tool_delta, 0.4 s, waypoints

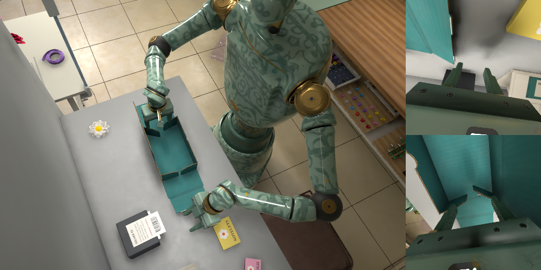R -99 1038 590, -2 100 -1, -91 -2 -42, 78. L 37 1064 213, -50 83 -23, 40 -1 -92, 48. Base. Camera 1117, 7 88 46, 100 -8 0

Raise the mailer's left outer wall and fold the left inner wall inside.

R500498510502500499501 L513489523508497495500 B500500500
